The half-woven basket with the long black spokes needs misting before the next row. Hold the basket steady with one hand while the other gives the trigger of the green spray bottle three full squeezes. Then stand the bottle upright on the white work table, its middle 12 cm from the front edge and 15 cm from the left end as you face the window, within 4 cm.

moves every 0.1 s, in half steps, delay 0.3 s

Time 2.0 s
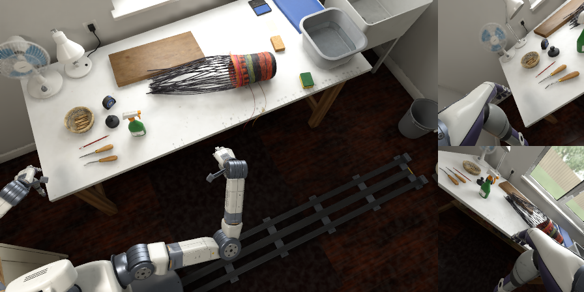C566 R505825373500600500458500591096t515488623i521606624m504606625r487607622l472604602e511827289 L310821351500600500543500410096t515512623i521394624m504394625r487393622l472396602e263800274

hold
Rt500499499i500502499
Rt500492497i500509496m500505498r500503499
Rt498485492i500517490m500512493r500509495l499505497
Rt500480487i500520486m500520486r500515490l499511492
Rt500484488i500517487m500515489r500516488l498517485
Rt499491491i500510490m500510491l499513488
Rt500496495m500506495r500508493
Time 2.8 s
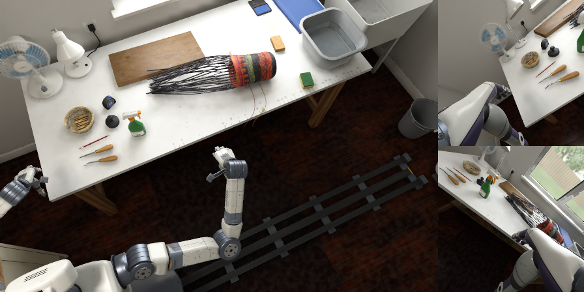C566 R505825373500600500458500591096t515483621i521609623m504609624r487608621l472605602e511827289 L310821351500600500543500410096t515512623i521394624m504394625r487393622l472396602e263800274

Rr500506495l499504495
Rl499504496
B500498500
B500495500
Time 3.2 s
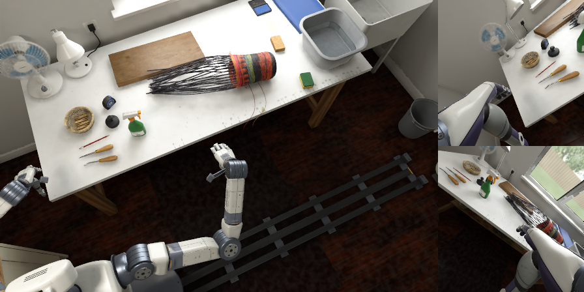C566 R505825373500600500458500591096t514465608i521629609m504627611r487626609l470621588e511827289 L310821351500600500543500410096t515512623i521394624m504394625r487393622l472396602e263800274

B500489499
B500483499
B500477498
B500471498
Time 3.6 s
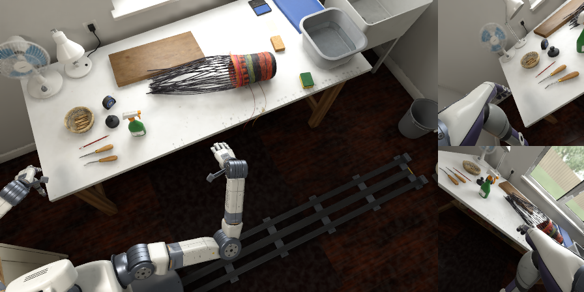C566 R505825373500600500458500591096t515464606i521630607m504630608r487631604l469625584e511827290 L311821351500600500543500410096t515512623i521394624m504394625r487393622l472396602e264800274

B500466498
B500461497
B500457497
B501452497
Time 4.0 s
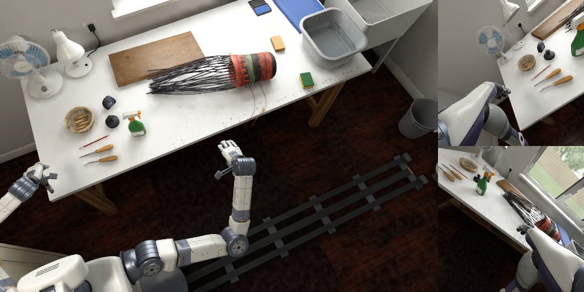C566 R515825377500600500458500591096t515464606i521630607m504630608r487631604l469625583e520827293 L320821355500600500542500409096t515512623i521394624m504394625r487393622l472396602e273800279

B501448496
B500444496
B501440496
B502437496
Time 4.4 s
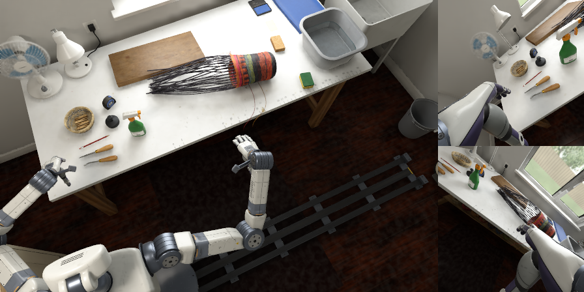C566 R532825384500600500459500591096t515464606i521630607m504630608r487631604l469625583e537827300 L337821364500600500542500409096t515512623i521394624m504394625r487393622l472396602e289800288

B501433495
B501431495
B503429495
B503428495
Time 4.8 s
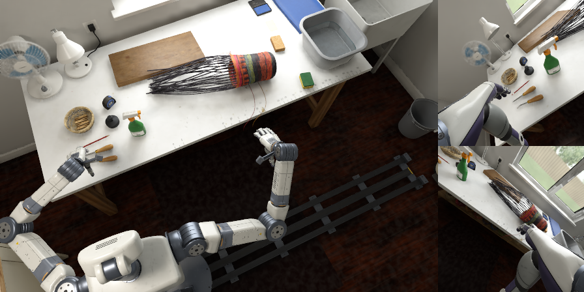C566 R557825393500600500460500592096t515464606i521630607m504630608r487631604l469625583e561827309 L362821375500600500540500409096t515512623i521394624m504394625r487393622l472396602e313800300

B502426495
B503424495
B504425494
B503425494
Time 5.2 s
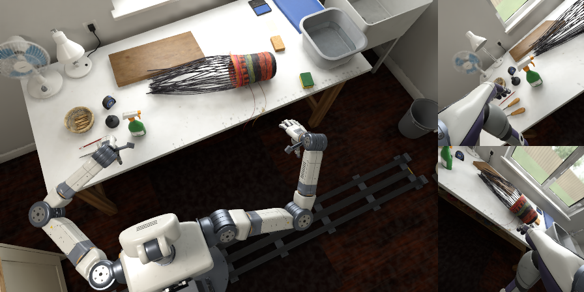C566 R587825404500600500462500592096t515464606i521630607m504630608r487631604l469625583e589827320 L391821390500600500539500408096t515512623i521394624m504394625r487393622l472396602e341800315

B504425495
B505426495
B504428495
B504430495
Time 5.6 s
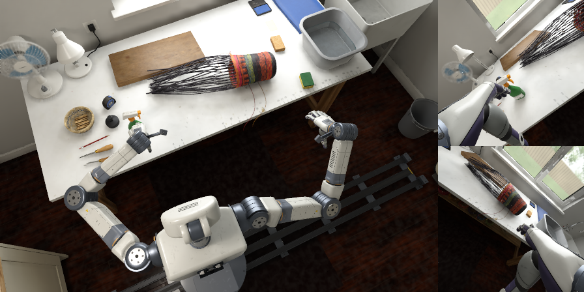C566 R618825416500600500463500593096t515464606i521630607m504630608r487631604l469625583e619827332 L423821405500600500537500407096t515512623i521394624m504394625r487393622l472396602e371800330

B505432495
B505435495
B505438496
B505440496
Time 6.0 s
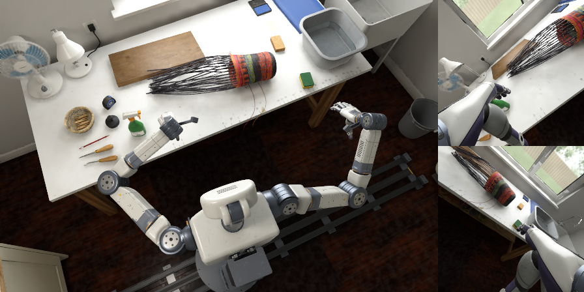C566 R649825428500600500465500594096t515464606i521630607m504630608r487631604l469625583e648827343 L453821419500600500536500407096t515512623i521394624m504394625r487393622l472396602e400800346

B504444496
B504448496
B504453497
B504458497
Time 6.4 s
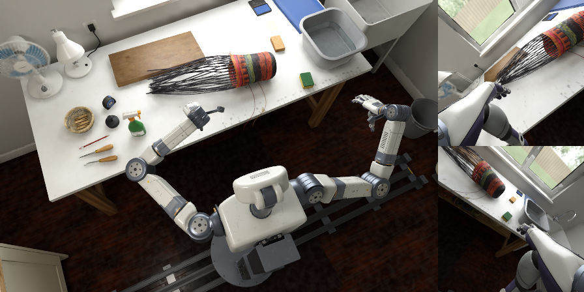C566 R675825438500600500466500594096t515464606i521630607m504630608r487631604l469625583e674827353 L479821432500600500535500406096t515512623i521394624m504394625r487393622l472396602e426800359

B504462497
B503467498
B503473498
B502478498
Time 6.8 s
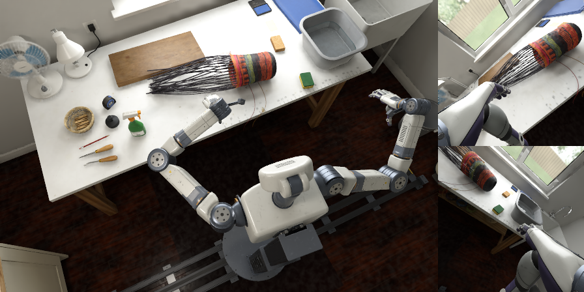C566 R696825445499600500467500594096t515464606i521630607m504630608r487631604l469625583e693827361 L500821441500600500534500406096t515512623i521394624m504394625r487393622l472396602e445800369

B501483499
B501489500
B501495500
hold
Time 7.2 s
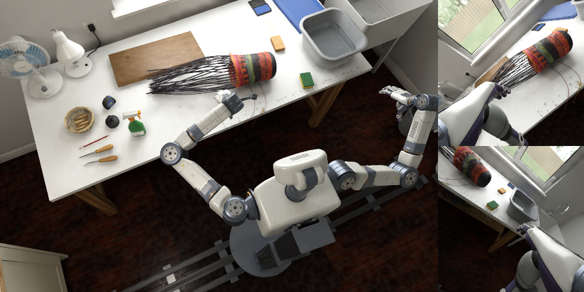C566 R708825449499600500468500595096t515464606i521630607m504630608r487631604l469625583e704827365 L512821447500600500533500406096t515512623i521394624m504394625r487393622l472396602e457800375

hold
hold
hold
hold
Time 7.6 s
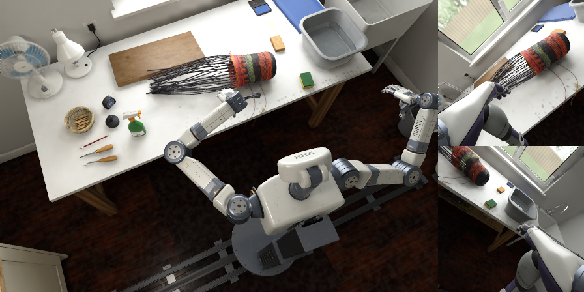C566 R710825451500600500468500595096t515464606i521630607m504630608r487631604l469625583e707827366 L514821448500600500533500406096t515512623i521394624m504394625r487393622l472396602e459800377

hold
hold
hold
hold
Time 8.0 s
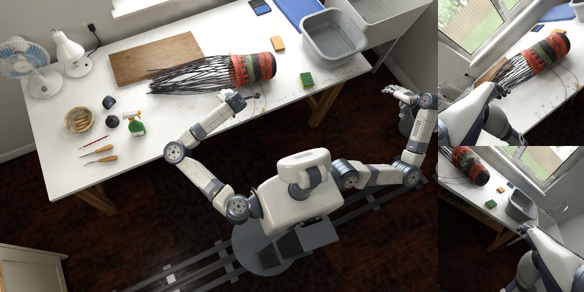C566 R710825450500600500468500595096t515464606i521630607m504630608r487631604l469625583e707827366 L514821448500600500533500406096t515512623i521394624m504394625r487393622l472396602e459800376

hold
hold
Re494510511
Re488522520
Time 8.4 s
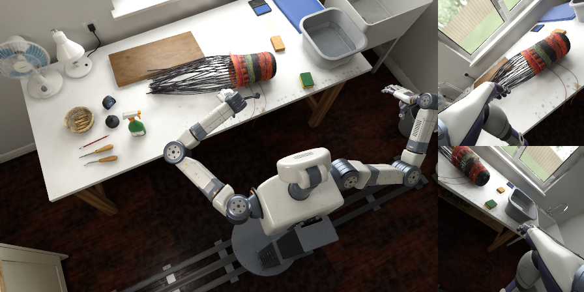C566 R710825450500600500468500595096t515464606i521630607m504630608r487631604l469625583e707827366 L514821448500600500533500406096t515512623i521394624m504394625r487393622l472396602e459800376

Re487522524
Re488520522
Re487520524
R494502503e487518521 L496500499501498499500
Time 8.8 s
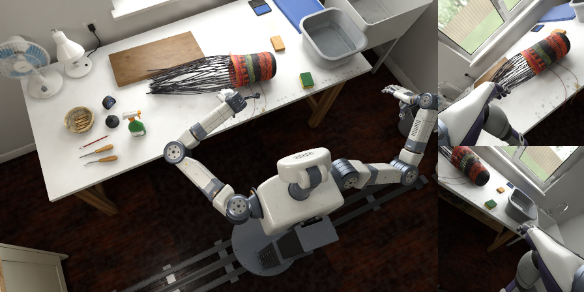C566 R710825450500600500468500595096t515464606i521630607m504630608r487631604l469625583e706829368 L514821448500600500533500406096t515512623i521394624m504394625r487393622l472396602e459800376

R481502510501500501500 L484502496506496497500
R463504519503500500500 L468510490510492493500
R436506532504500501500 L448516484517486489500
R415508541506500503500 L431520481523482486500
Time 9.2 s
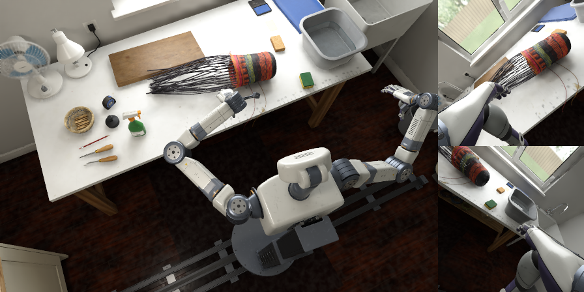C566 R710825451499600500468500595096t515464606i521630607m504630608r487631604l469625583e703833373 L514821448500600500534500406096t515512623i521394624m504394625r487393622l472396602e459800376

R406510547507502504500 L424522479526480483500
R403512550508502506500 L422522478527480482500
R405512551508500506500 L424522476527480482500
R405512551510500504500e494496525 L423524475526480483500e462522398
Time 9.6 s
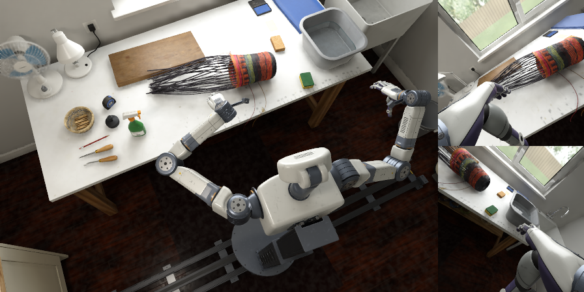C566 R695827458498600503468496595096t515464606i521630607m504630608r487631604l469625583e702834375 L502824445508599515544510411096t515512623i521394624m504394625r487393622l472396602e451805366

R403512550508502503500 L424524476526480483500e470512401
R403512550508502506500 L422524478527478482500
R405512551508500506500 L422524478527478482500
R406512550508500506500 L425524478526480483500
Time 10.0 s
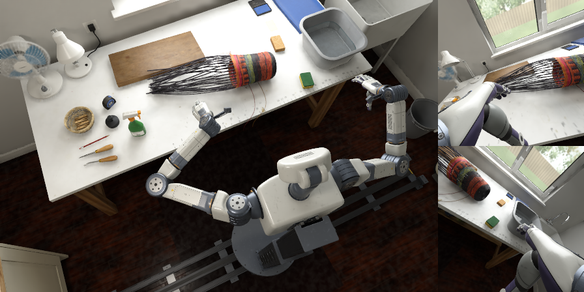C566 R675830470495599509469490594096t515464606i521630607m504630608r487631604l469625583e701833379 L486829441516592535558520421096t515512623i521394624m504394625r487393622l472396602e442812345

R407510548507500504500 L428522481526480483500
R412510547508502503500e497446545 L431522481524480485500
R417512547508502503500e481486549 L434522481524482485500
R417512547508502506500 L434522481524482485500
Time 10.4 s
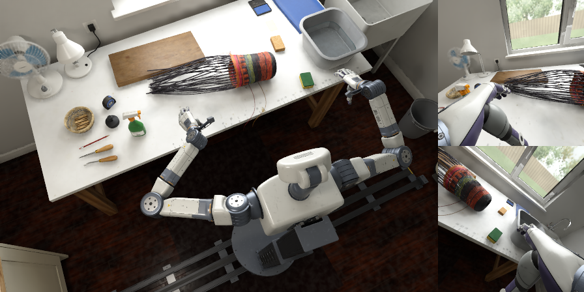C566 R654832480492599514470484594096t515464606i521630607m504630608r487631604l469625583e702826386 L470833437521581555572525436096t515512623i521394624m504394625r487393622l472396602e438814325

R412512550508502506500 L431524481524480485500
R405512551507500504500 L427526479526478483500
R402512551508500503500 L424526479526480483500
R402510551508500503500 L424526479527480482500
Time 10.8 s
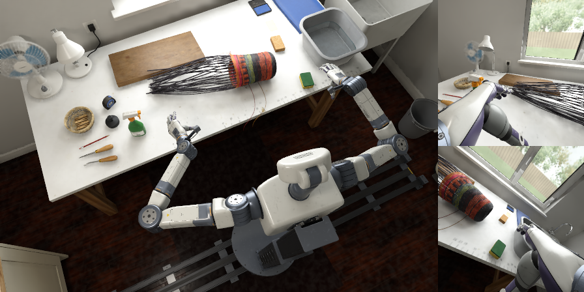C566 R636834490490598519471479593096t515464606i521630607m504630608r487631604l469625583e698823397 L456837434520567571583526451096t515512623i521394624m504394625r487393622l472396602e438812311

R403510550510502504500 L425526478527478482500
R406510550510502504500 L430526479526478483500
R426510539 L444518485521484488500
R447508526504500501500 L460512494516488490500
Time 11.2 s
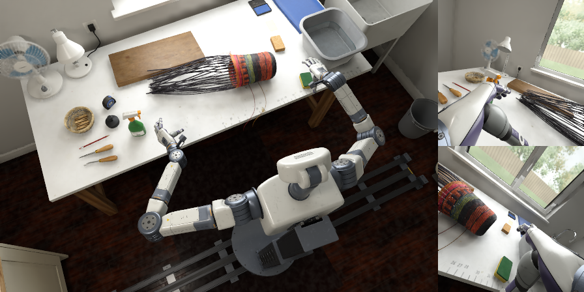C566 R615837501488596524472473592096t515464606i521630607m504630608r487631604l469625583e681833411 L440842430516550585592523469096t515512623i521394624m504394625r487393622l472396602e438810303

R463506519504500501500 L470508498513490493500e504524499
R464504518504500501500 L472508497510492493500e510544493
R463504522503502503500 L469512494510492493500e514552486
R443508530506502503500 L452516497516486490500e523576492
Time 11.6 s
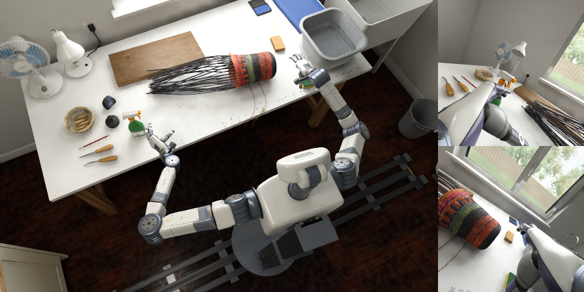C566 R601839509486595528473469591096t515464606i521630607m504630608r487631604l469625583e667838420 L429845428510536593597518482096t515512623i521394624m504394625r487393622l472396602e439811301

R419510543507500504500 L431520501523482486500e535604499
R403514550507500504500 L415528505527480482500e551628512
R402512551508502503500 L409528510527478482500e562632532
R405512548508502503500 L412526513526478483500e569624553
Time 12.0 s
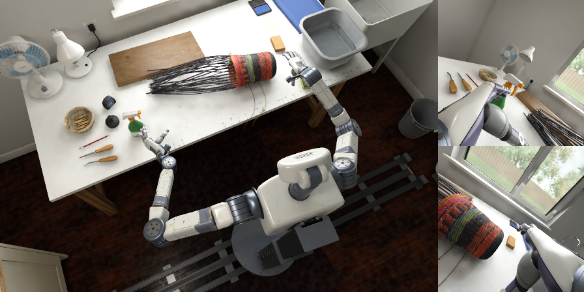C566 R590840515484594531474466590096t515464606i521630607m504630608r487631604l469625583e658839423 L420847427504526596599514492096t515512623i521394624m504394625r487393622l472396602e442822299

R413510546508502503500 L419522515524480485500e567606569
R434508536507500504500 L439516515520484489500e557578567
R454506525 L462512512514488492500e542552554
R479504512 L482502507e524526533
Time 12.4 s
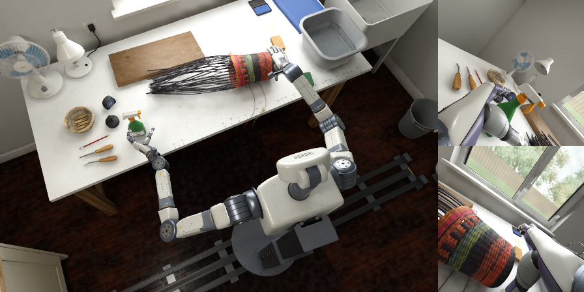C566 R570842525482592536476461589096t515464606i521630607m504630608r487631604l469625583e640839429 L401853429492508599600501508096t515512623i521394624m504394625r487393622l472396602e454849305

R494500503
hold
L501498501
Lt500497501i500503501m500504500r500504500l500502501
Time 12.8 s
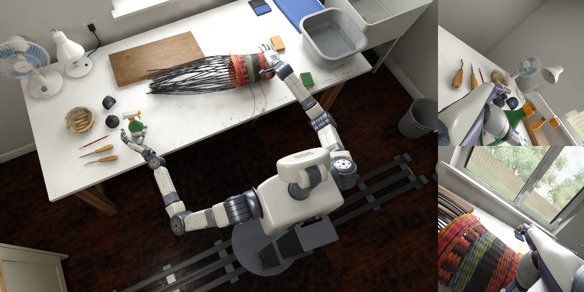C566 R561844530481591538476459588096t515464606i521630607m504630608r487631604l469625583e629836432 L393855431486500599599495514096t515512623i521394624m504394625r487393622l472396602e463860315

R497506503 L500498508t500496501i500505501m500505500r500505500l500503502
R494512506 L498494516t500495501m500505500r500505500
R489522508500502500500 L498490533t500494500i500506500m500505500r500505500e509508541
R484534513 L495490549t500495500m500505500r500505500l500503502e520514564
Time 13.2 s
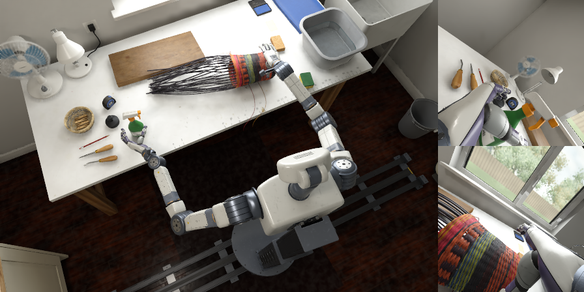C566 R561843530481591538476458588096t515464606i521630607m504630608r487631604l469625583e629836431 L393855431486500599599495514096t515511624i521396625m504396625r488396622l472397603e463860316

R484544518 L494496559t500495501i500502500m500501500l500504502e523514575
R486550522 L491500559t500499500i500501500m500502500e519506574
R487548521 L495500547e512498558
R490544518 L497498531e507494535
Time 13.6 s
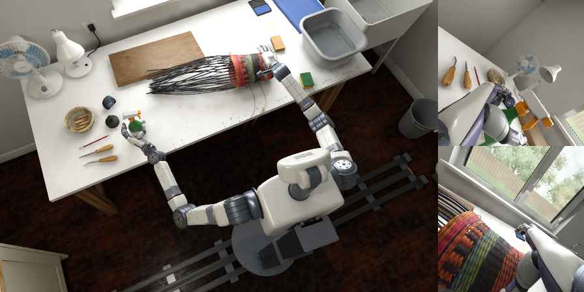C566 R559848531481590538477458588096t515464606i521630607m504630608r487631604l469625583e626837431 L393853438486500599599495514086t515504624i521403625m504402625r488401622l472399604e465862324

R493534513 L500500514
R496522507
R499510504
hold
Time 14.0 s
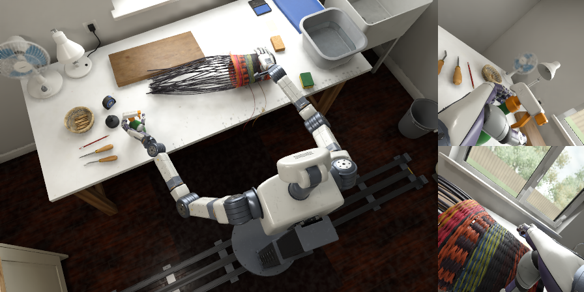C566 R556859536481591538477458588096t515464606i521630607m504630608r487631604l469625583e621837431 L391853448486500599599495514084t515503624i521404625m504403625r488403622l472402606e468862336

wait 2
Lt500494500i500505500m500505500r500505500l501502501
hold
Lt500495500i500505500m500505500r500505500l500502501
Lt500495500i500505500m500505500r500505500l500504502
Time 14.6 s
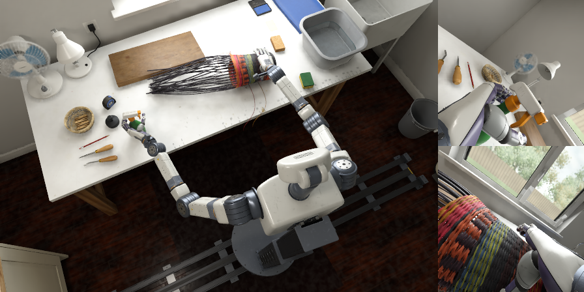C566 R556861537481590538477458588096t515464606i521630607m504630608r487631604l469625583e620837431 L392853448486500599599495514084t515503624i521404625m504404625r488403622l472402606e468862337

Lt499495500i500505500m500505500r500505500
Lt500495500i500505500m500505500r500505500l500504502
Lt500495500i500505500m500505500r500505500l500499500
Lt500495500i500505500m500505500r500505500
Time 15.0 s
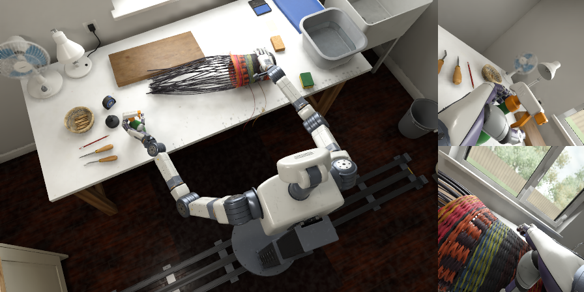C566 R556861537481591538477458588096t515464606i521630607m504630608r487631604l469625583e620837431 L391853448486500599599495514071t515496624i521411625m504410625r488409622l472405607e468862337

Lt500501500i500505500m500505500r500505500
Li500505500m500505500r500505500
Lt500502500i500505500m500505500r500505500l500499500
Li500505500m500505500r500505500l500498499
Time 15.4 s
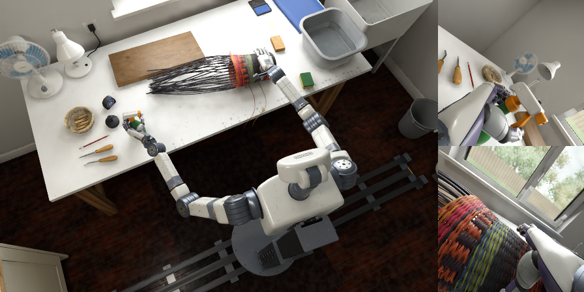C566 R556861537481591538477458588096t515464606i521630607m504630608r487631604l469625583e620837431 L391853448486500599599495514059t515491624i521417625m504416625r488416622l472406608e468862337

Li500505500m500505500r500505500
Li500505500m500505500r500499500
Li500505500m500505500r500499500
Li500502500m500505500
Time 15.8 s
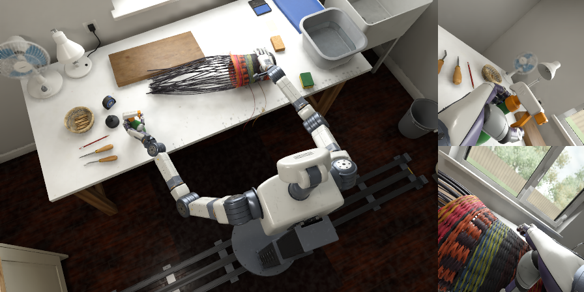C566 R556861537481591538477458588096t515464606i521630607m504630608r487631604l469625583e620837431 L391853448486500599599495514055t515493624i521423625m504423625r488422622l473405607e468862337

Li500499500m500505500
Li500499500m500505500
Lm500505500
Lt500496500i500502499m500500499l499501501
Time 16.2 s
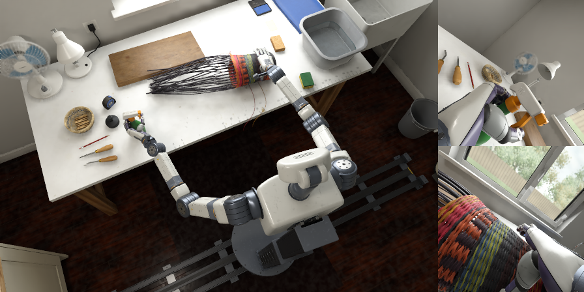C566 R556861537481591538477458588096t515464606i521630607m504630608r487631604l469625583e620837431 L391853448486500599599495514050t515493624i521427626m504429625r488421622l473406607e468862337

Lt500492500i500504499m500500499r500501500
hold
Li500504500m500503500l500504501
hold
Li500505500m500503499l500504501
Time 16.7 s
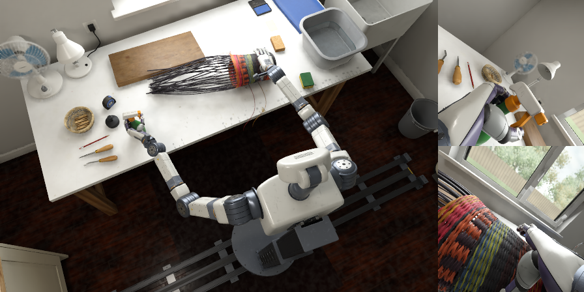C566 R556861537481591538477458588096t515464606i521630607m504630608r487631604l469625583e620837431 L391853448486500599599495514046t515491624i521427625m504432625r488422622l472407608e468862337

L500500500
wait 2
Rt500504505i500493506m500495505r500495504l502496505 L500488500
L503474500501498499500
Rt500504504i500493505m500494504r500496504 L517454506500496500500
Rt500499498i500493505m500494504r500496504l501497503 L538444513500492503500t503495500i500503499m500499500r500501500l500502501
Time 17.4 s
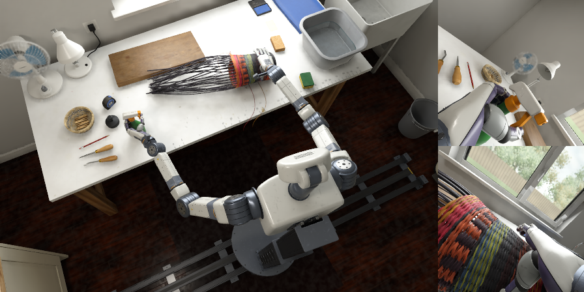C566 R556861537481591538477458588096t515464606i521630607m504630608r487631604l469625583e620837431 L391853448486500599599495514045t515491624i521428626m504433625r488422622l473410608e468862337

Ri500495503m500494504r500496504l501497503 L562454521499488504500e529516522
Ri500499500m500495504r500495504l501497503 L583476528497484506500e555532536
Rm500497502r500494504l501498503 L592492531497480506500e572536545
Rt500503502i500496502m500499499r500493505l500494506 L590496532497480506500r500501500l499500500e577532550
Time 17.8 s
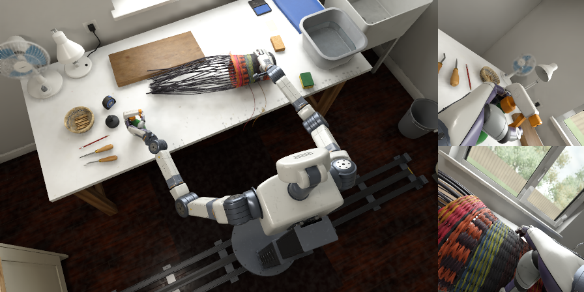C566 R556861537481591538477458588096t514467610i521623614m504623614r487625609l471621589e620837431 L394845449483500598598496517043t513490624i520429625m504434624r488422622l473411609e467862337

Rt500506504i500494504m500498500 L590496532498480507500e576522549
Rr500498501 L592496531498480507500e574516548
Rt500503503r500497501 L593496532497480506500e572510548
Rm500498501r500496501 L592498534497482506500e566504547
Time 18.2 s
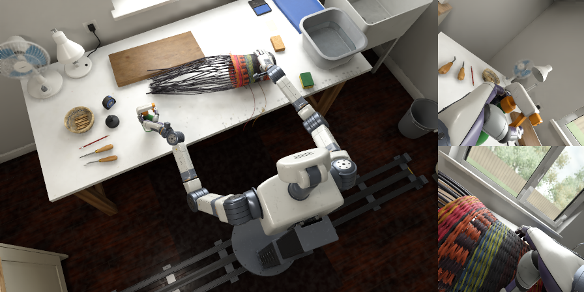C566 R556861537481590538477458588096t515466608i521621614m504621616r487619615l472616593e620837431 L412843455470502595595499530043t515490624i520429625m504433624r488423622l473411609e481868345

Rt500502501m500497501r500497501l500499501 L590498535497482506500e562498546
Rt500502501i500495503m500497502r500498501 L592500534497480506500e560492547
L590496532497480506500e550486546
Rl500499501 L590498532496482507500e532480544
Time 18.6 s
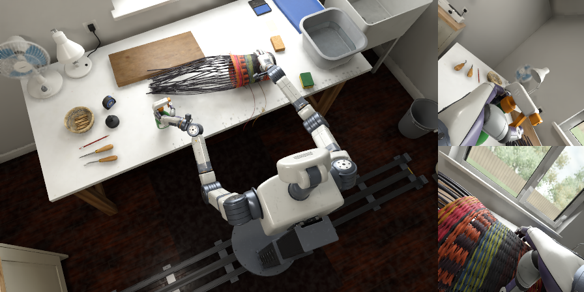C566 R556860537481590539477458588096t515469611i521620616m504620616r487618615l471612597e620837431 L430843461457502590590504543043t515489624i520429625m504433624r488424622l472410609e496871355

Rm500497501 L590498535496482507500e519472545
Rr500498501 L589500534497482506500e511464551
R500508500t499501501 L584500532497482506500e509458555
R500510500i500496502 L579500529496482504500e512456555
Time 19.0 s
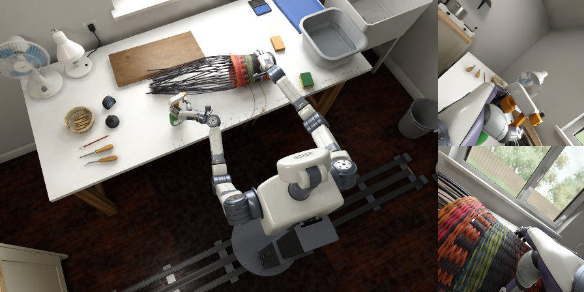C566 R556860537481590539477457588096t515469611i521619616m504619617r487617616l471611597e620837431 L449843468444502583583508556043t515489624i520429625m504433624r488424622l472410609e506868365

R499512501 L559500523497486503500e515464544
Rr500497501 L537498515497492503500e511474528
R500512500t500501500 L515500507
Rm500497501
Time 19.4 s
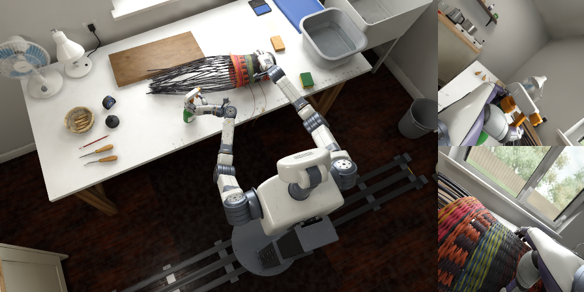C566 R556860537481590539477457587096t515469612i521619616m504619617r487617616l471611598e620837431 L466843474433500574574512566043t515489624i520429625m504433624r488424622l472410609e509860376

Rr501498501 Lt500495500i501502500r500501500l501501500
hold
hold
Ri500496501r500497501
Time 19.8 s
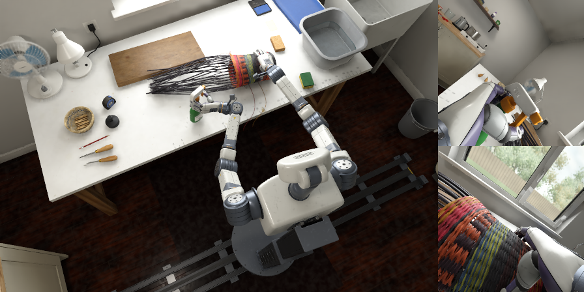C566 R556860538481590539477457587096t514468611i521619616m504619617r487617616l471611598e619837431 L471843475430500572571514569043t515490624i520429625m504433624r488424622l472410609e511856379

Rt501502501 Lt501488499i500507499m500502500r500502500l499501500
Lt502478497i500512498m500505499r500503499l499502501
Lt502470495i500516496m500507498r500504499l499503501
Lt503475495r500504499l500503501
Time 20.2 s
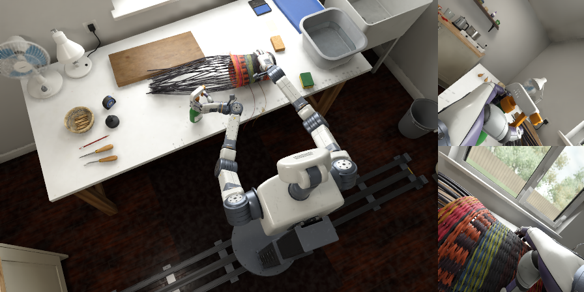C566 R556860538481590539477457587096t514468610i521620616m504619617r488617616l471611598e619837431 L471843476431500572571514569043t515489624i520428625m504433624r488425622l473411609e511857379

Lt503477495i500519496m500507499l500501500
Li500518496m500506500r500502500
Li500518495m500506499r500502500
Lt502491498i500509497m500500499r500501500
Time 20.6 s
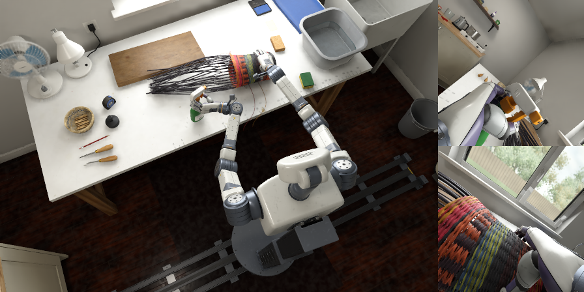C566 R556860538481590539477457587096t514467610i521620615m504620617r487617615l471611598e619837431 L471843476431500572571514569020t514473622i520435624m504440623r488429621l472414610e510857379

Lt500499500i500500499m500496500r500499500
Lt500501500i500497500m500494501r500496500l500498500
Lt500502500i500497500m500493501r500494500
Lt502502500i500496500m500489501r500494500l501498499
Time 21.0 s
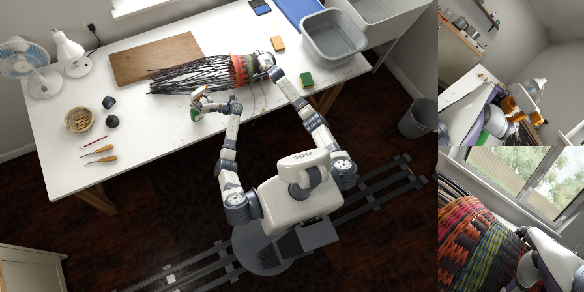C566 R556860538481590539477457587096t514467610i521620615m504620617r487617615l471611598e619836431 L471843476431500572571514569019t513474622i520435624m504445622r488431621l472414610e510857379

L501500501t502503501i501495500m500486501l500496499
Lt502503501i502495500m500488501r500498501l500496498
Lt501502501i502496501m500493501
Lt501502501i502496501l499496498
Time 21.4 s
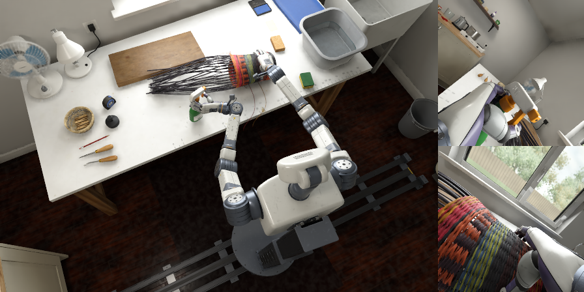C566 R556860538481590539477457587096t514467610i521620615m504620617r487617615l471611598e619836431 L471843475431500572571514569039t514484623i519427625m504434623r488425621l473410609e510857379

Lt500499501i502498501r500501500l499500500
Lt500493500i501502500r500505500l499501501
Lt500491499i501503499m500501500
Lt500493499
